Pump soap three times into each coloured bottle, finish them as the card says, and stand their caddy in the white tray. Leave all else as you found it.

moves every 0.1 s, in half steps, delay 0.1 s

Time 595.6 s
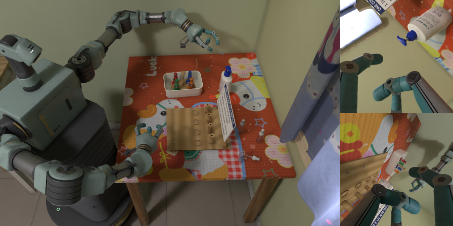C551 R480738422509540591506408540048t500529603i530517647m470517647e429675331 L552713530572540444469592524050t500472603i531482647m469482647e439692558

done
